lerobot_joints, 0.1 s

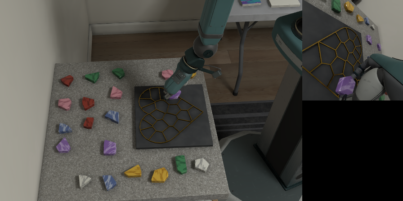R joints 15 44 129 -24 -42, 477 -123 56, -7 -40 -91, 93 31 -21, 27, tips 15 17 124, 15 73 125, 6 45 63. Torso joints 787. Base. Camera 887 651 1063, -25 -59 -77, -92 39 0
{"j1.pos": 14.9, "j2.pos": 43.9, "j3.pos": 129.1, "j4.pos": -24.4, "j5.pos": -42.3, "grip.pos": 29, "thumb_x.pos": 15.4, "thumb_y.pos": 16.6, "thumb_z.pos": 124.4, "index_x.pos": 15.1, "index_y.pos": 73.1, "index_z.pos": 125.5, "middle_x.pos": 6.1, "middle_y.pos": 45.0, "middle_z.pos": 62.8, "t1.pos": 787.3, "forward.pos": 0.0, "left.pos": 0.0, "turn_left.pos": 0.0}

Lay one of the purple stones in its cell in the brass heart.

{"j1.pos": 14.2, "j2.pos": 43.9, "j3.pos": 129.1, "j4.pos": -24.1, "j5.pos": -41.7, "grip.pos": 13, "thumb_x.pos": 15.6, "thumb_y.pos": 27.3, "thumb_z.pos": 123.2, "index_x.pos": 16.2, "index_y.pos": 62.8, "index_z.pos": 123.8, "middle_x.pos": 6.1, "middle_y.pos": 44.6, "middle_z.pos": 63.1, "t1.pos": 787.4, "forward.pos": 0.0, "left.pos": 0.0, "turn_left.pos": 0.0}
